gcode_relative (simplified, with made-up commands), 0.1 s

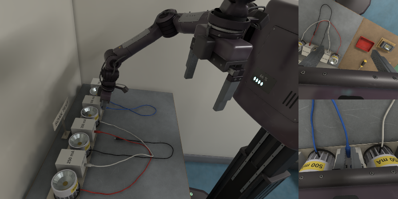R 440 -544 50, 13 -5 -99, 35 94 0, 10. L 305 -49 502, 0 0 -100, 0 100 0, 110. Base. Camera 564 216 719, -35 -71 -61, -93 35 13

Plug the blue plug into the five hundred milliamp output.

T1 G91 G1 X-0.6 Y0.4 Z0.4 A-0.1 B0.0 C0.0 S0.4
